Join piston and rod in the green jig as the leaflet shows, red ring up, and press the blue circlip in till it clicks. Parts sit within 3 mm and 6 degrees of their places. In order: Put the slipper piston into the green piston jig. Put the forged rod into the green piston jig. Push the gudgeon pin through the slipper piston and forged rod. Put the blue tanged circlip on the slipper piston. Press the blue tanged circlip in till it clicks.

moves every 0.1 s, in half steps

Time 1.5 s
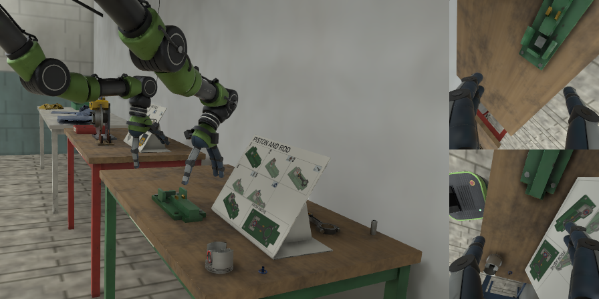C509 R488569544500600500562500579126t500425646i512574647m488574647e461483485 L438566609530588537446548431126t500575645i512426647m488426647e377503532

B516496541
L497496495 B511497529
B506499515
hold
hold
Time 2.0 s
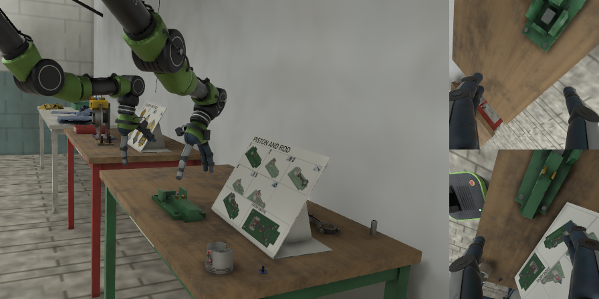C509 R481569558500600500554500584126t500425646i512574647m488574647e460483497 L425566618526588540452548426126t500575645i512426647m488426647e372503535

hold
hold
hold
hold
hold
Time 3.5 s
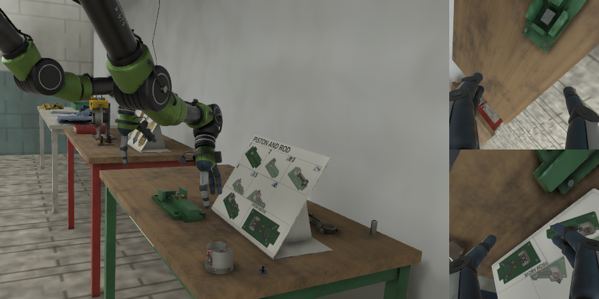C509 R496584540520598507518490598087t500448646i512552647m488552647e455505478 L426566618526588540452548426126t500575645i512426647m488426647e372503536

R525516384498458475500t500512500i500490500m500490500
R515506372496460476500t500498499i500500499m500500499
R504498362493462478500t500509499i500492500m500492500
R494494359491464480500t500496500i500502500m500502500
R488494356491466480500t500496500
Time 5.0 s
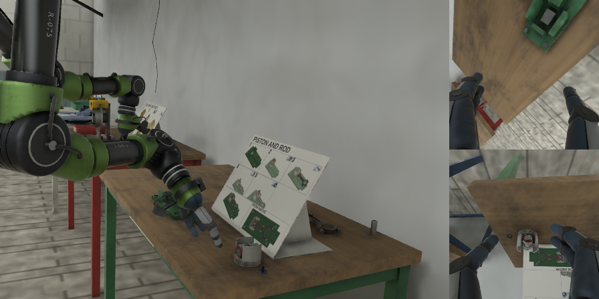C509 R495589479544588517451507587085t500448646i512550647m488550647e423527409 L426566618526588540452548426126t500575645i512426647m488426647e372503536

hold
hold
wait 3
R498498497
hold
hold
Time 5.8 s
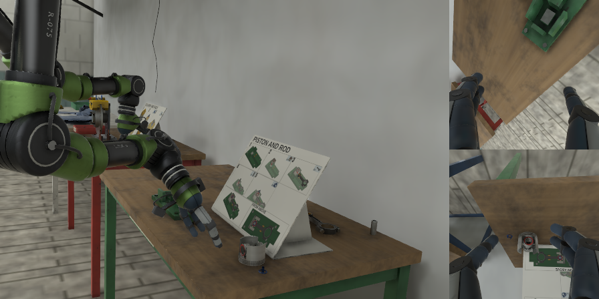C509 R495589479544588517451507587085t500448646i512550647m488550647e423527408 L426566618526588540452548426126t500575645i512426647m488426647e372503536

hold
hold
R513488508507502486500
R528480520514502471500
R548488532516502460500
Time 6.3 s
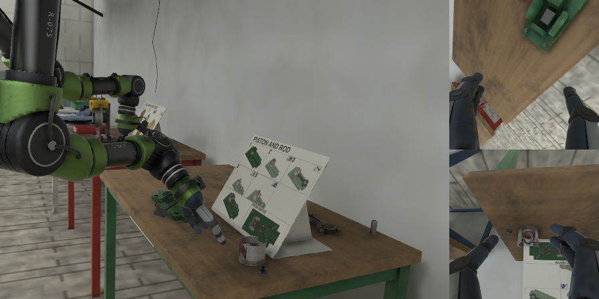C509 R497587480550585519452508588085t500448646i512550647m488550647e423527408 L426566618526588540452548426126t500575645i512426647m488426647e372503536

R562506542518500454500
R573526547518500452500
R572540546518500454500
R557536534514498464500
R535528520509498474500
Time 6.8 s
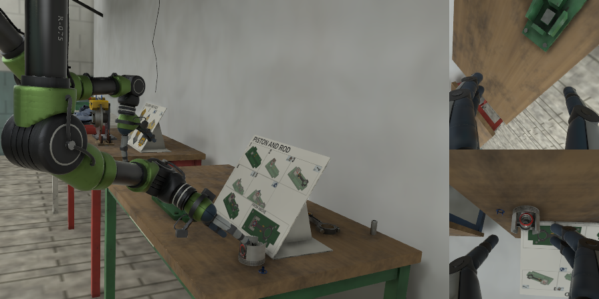C509 R512592490574561529456512589085t500448646i512550647m488550647e428528417 L426566618526588540452548426126t500575645i512426647m488426647e372503536

R517514508
R506506501
hold
hold
hold
hold
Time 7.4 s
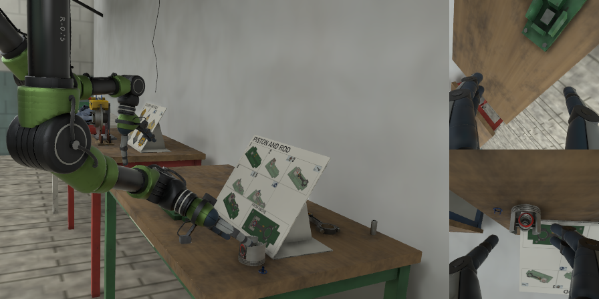C509 R513593491576558530456512589085t500448646i512550647m488550647e429528419 L426566618526588540452548426126t500575645i512426647m488426647e372503536

R512514504
R524528508
R532538512
R534540511
R529536511
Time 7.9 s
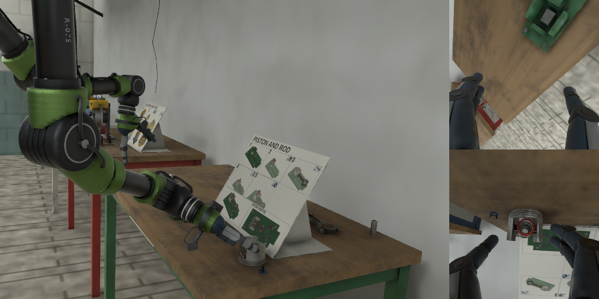C509 R518599493576557530456512589085t500448646i512550647m488550647e432528425 L426566618526588540452548426126t500575645i512426647m488426647e372503536

R526528509
R515518504
hold
hold
hold
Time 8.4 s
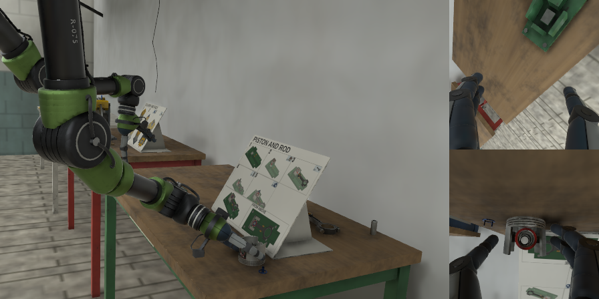C509 R521603494576558530456512589085t500448646i512550647m488550647e434527429 L426566618526588540452548426126t500575645i512426647m488426647e372503536

hold
Rt500508500i500492500m500492500
Rt500511500i500489500m500489500
Rt500511500i500489500m500489500
Rt500511500i500488500m500488500
Rt500502500i500498500m500499500
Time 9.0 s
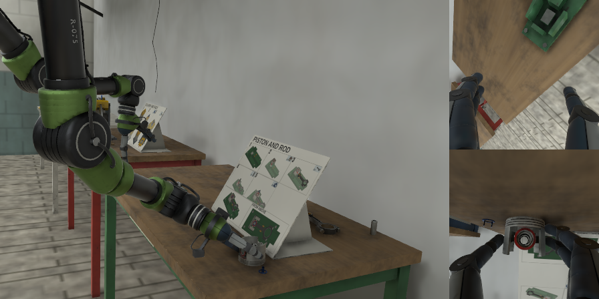C509 R521603494576558530456512589063t500459646i512540647m488539647e434527429 L426566618526588540452548426126t500575645i512426647m488426647e372503536

Rt500513498i500491499m500491499
Rt500525494i500482497m500482497
Rt500531491i500476495m500476495
R500494500i500476495m500476495 L500498493496496498500
R500486500t500532491i500472494m500472494 L505496482491488494500
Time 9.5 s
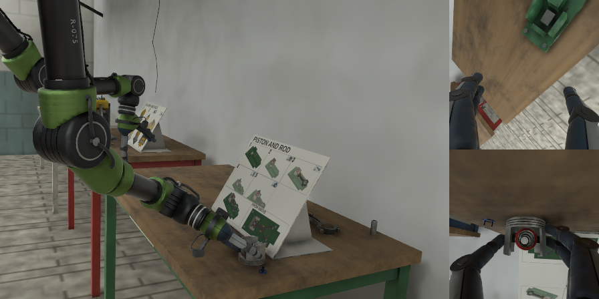C509 R521603494576558530456512589060t500462645i512540647m488540647e434527429 L426566618526588540453547426126t500575645i512426647m488426647e372503536

R498470501t500531491 L508494473487480492500
R497450499504502502500 L509494467485476488500
R490436499508508509500 L508494466484476487500
R482432498517516518500 L508494466484474487500
R468432502522522526500 L509494467482474488500
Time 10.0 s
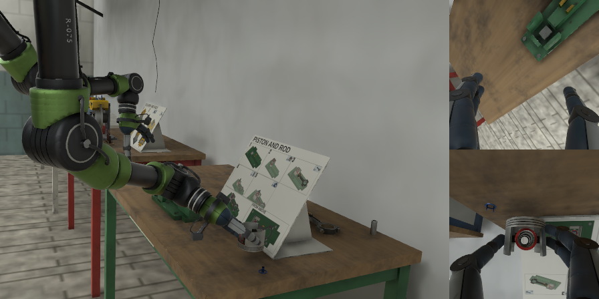C509 R520592494574561529460505592060t500462645i512540647m488540647e432528425 L428565611527590534471542414126t500575645i512426647m488426647e371504534

R455438504526524531500 L511494466482474488500
R440442507526524535500 L512492468482476488500
R427448506527524537500 L511492466482476488500
R417454505527524537500 L508490466481476489500
R410460505527524537500 L508490466481476489500
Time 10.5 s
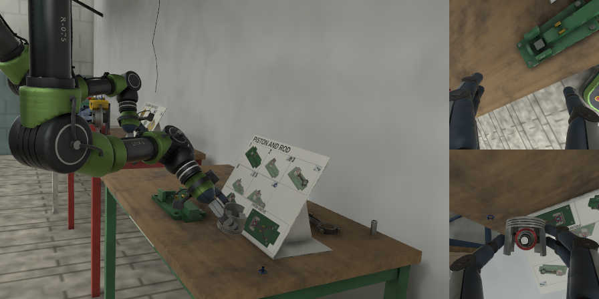C509 R506582496562572530479479595060t500462645i512540647m488540647e429528420 L431564604529592527490531406126t500575645i512426647m488426647e370506533

R402466506526522538500 L509488467481476489500
R398474506526522538500 L509488467481476489500
R394482507524522539500 L509486467481476489500
R390490504522522540500 L508486466479476490500
R385496505522522540500 L509484467479476490500
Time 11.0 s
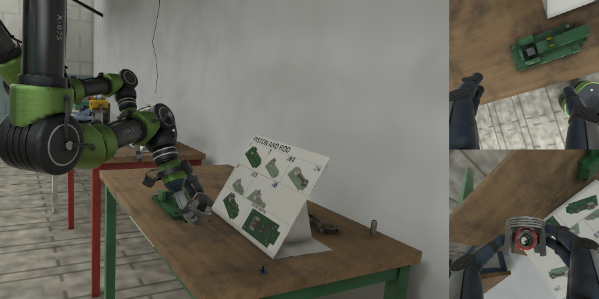C509 R485578497546582534503460592060t500462645i512540647m488540647e427527414 L433561598531593520509518402126t500575645i512426647m488426647e368508531

R382502505521522541500 L508482468479476490500
R381506506519522543500 L508480468479478490500
R381508506519522543500 L508480468477478491500
R379508507517522544500 L508480468477478491500
R379508507516522545500 L506478469477478491500
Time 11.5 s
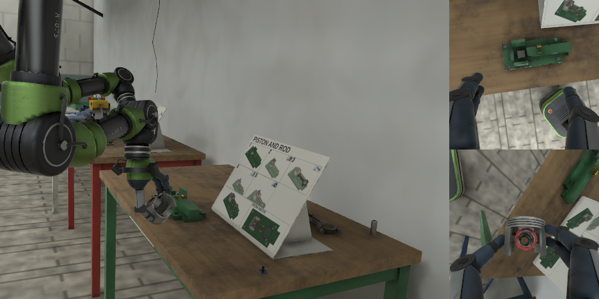C509 R460579499527587540530452583060t500462645i512539647m488540647e426527408 L435558591534593510526501403126t500575645i512426647m488426647e366510529

R376506506512522547500 L506478469477478491500
R376506506511522548500 L507476471477478491500
R377504508510522547500 L507476471476480492500
R377502508510522547500 L507476471474480491500
R377500508508522548500 L505474472474480491500
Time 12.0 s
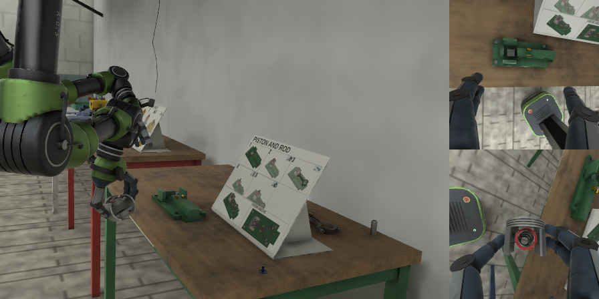C509 R434580501505589545556460573060t500462645i512539647m488540647e427526404 L437553585539592500540483410126t500575645i512426647m488426647e364512527

R377500508506522549500 L505474472476480492500
R377500508506522549500 L505472472476480492500
R377498508505522547500 L504474471476480492500
R379498507504522548500 L505474472474480491500
R380496508504522548500 L505472472474480491500
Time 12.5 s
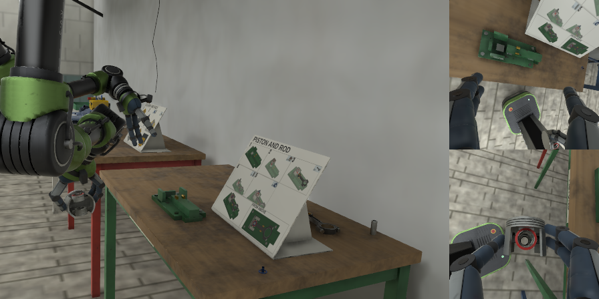C509 R408580503483586549577480561060t500462645i512539647m488540647e430525401 L438548580545589490551465421126t500575645i512426647m488426647e362514525

R401496507504518541500 L504478478478484493500
R437498504 L502486484
R471498500502506513500
hold
hold
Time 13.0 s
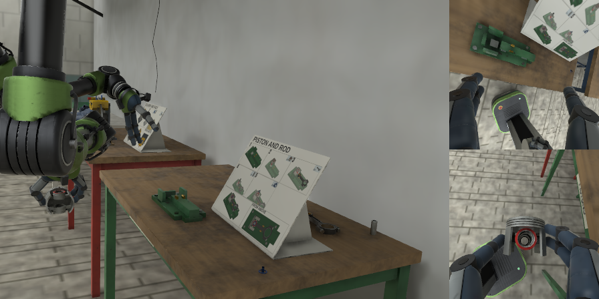C509 R398580504474582551583491555060t500462645i512539647m488540647e431525400 L439545577548587486554458427126t500575645i512426647m488426647e361515523

hold
hold
hold
hold
L498496497
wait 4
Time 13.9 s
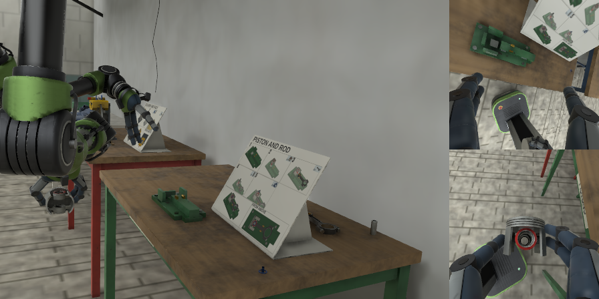C509 R398580504474582551583491555060t500462645i512539647m488540647e431525399 L438545577548587486554458427126t500575645i512426647m488426647e360515523

B503500500
B509500500
B516500500
B522500500
B529501500
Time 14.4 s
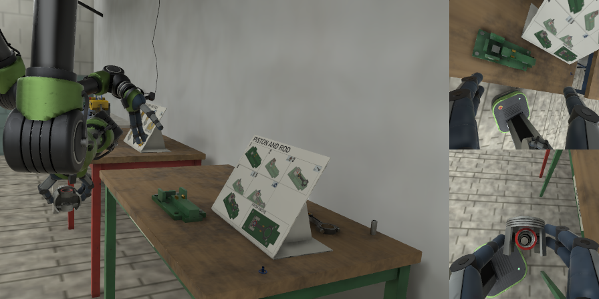C509 R402580510474582551583491555060t500462645i512539647m488540647e435525405 L442545583548587486554458427126t500575645i512426647m488426647e364515529

B535501501
B540501501
B544500500
B548500500
B551501501
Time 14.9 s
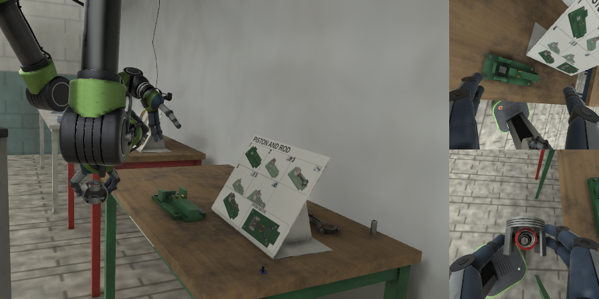C509 R414580531474582551583491556060t500462645i512539647m488540647e447525424 L455545604548587486554458427126t500575645i512426647m488426647e376515547

B554501501
B557501500
B559501500
B560501501
B560501501
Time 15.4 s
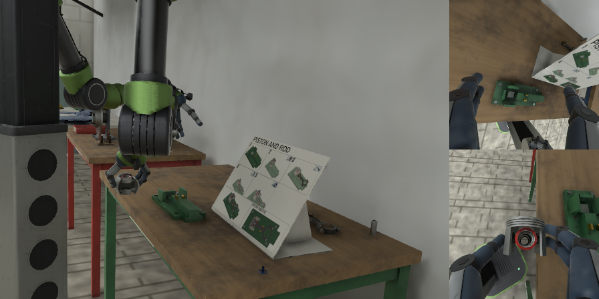C509 R431580558474582551583491556060t500462645i512539647m488540647e463525450 L471545631548587486554458427126t500575645i512426647m488426647e392515574

L499498496 B559501500
B557501500
B555500501
B553500501
B549501500
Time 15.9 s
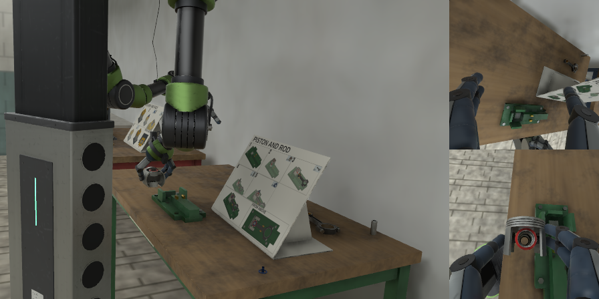C509 R447580583474582551582491556060t500462645i512539647m488540647e480525476 L487545657548587486555458427126t500575645i512426647m488426647e408515600

B545501500
B540501501
B535500501
B529500500
B524500500
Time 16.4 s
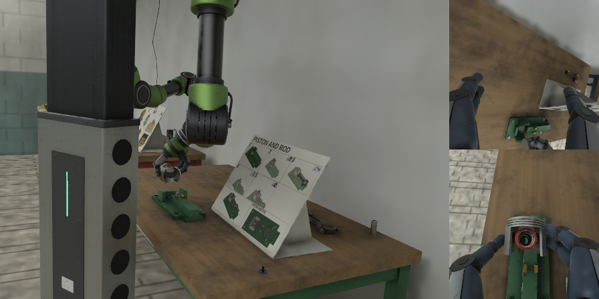C509 R456580599474582551582491556060t500462645i512539647m488540647e491525494 L496545672548587486555458427126t500575645i512426647m488426647e419515617

B517501500
B510500500
R498498497 B504500500
hold
hold
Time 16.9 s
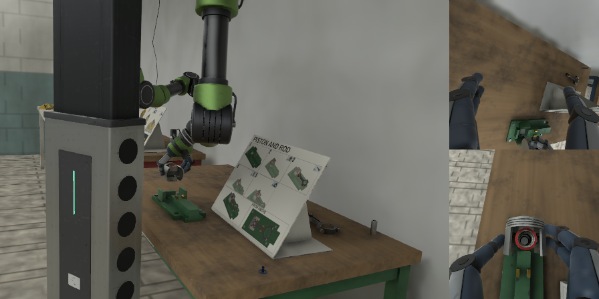C509 R459580603474582551582491556060t500462645i512539647m488540647e493525498 L499545676548587486555458427126t500575645i512426647m488426647e421515621

hold
hold
hold
R500508500
R499518498
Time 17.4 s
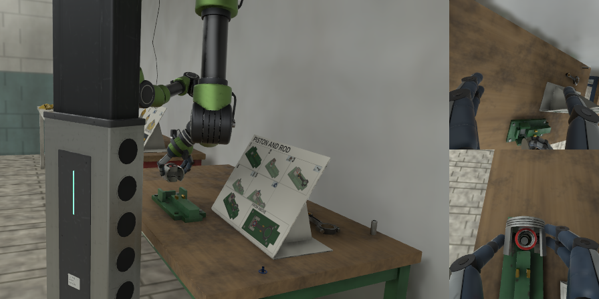C509 R459581603474582551582491556060t500462645i512539647m488540647e493525499 L499545677548587486555458427126t500575645i512426647m488426647e421515622

R498526497500498500500
R498526497
R499518498
hold
hold
